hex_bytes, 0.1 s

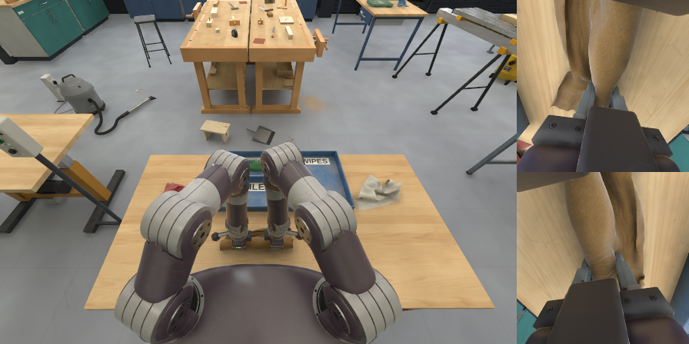R 69 870 292, 0 100 1, -1 -1 100, 44. L -73 871 288, 0 100 0, 0 0 -100, 29. Base. Head 0 52. Camera 1687, 0 79 61, 100 0 0

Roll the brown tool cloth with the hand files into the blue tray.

8008007F3800800800A268017FE7EE800800800B6C800800800800800
